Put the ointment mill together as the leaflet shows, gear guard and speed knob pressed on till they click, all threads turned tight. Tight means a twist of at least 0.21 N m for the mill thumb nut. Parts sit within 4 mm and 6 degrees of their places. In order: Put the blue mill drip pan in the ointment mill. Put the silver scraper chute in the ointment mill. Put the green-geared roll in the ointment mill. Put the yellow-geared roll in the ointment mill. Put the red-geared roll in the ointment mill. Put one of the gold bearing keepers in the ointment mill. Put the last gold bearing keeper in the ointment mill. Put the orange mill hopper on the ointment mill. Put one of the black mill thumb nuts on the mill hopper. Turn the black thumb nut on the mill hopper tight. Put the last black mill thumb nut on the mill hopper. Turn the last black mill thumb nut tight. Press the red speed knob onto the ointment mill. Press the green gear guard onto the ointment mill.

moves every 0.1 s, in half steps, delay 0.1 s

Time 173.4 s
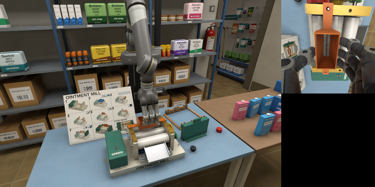C526 R507616420501600497528497404048t500460676i530531678m500532678r470532678e493466477

R498506500
R500504500
hold
hold
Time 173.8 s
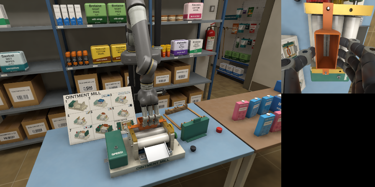C526 R507617420501600497528497404048t500460676i530531678m500532678r470532678e493466476

hold
Rt500517496i500494499r500494499
Rt500510500i500504502m500499501r500503502
Rt500487506i500529506m500515504r500530506
Rt500462505i500565496m500538504r500565496
Rt500450499i500573484m500554498r500573484
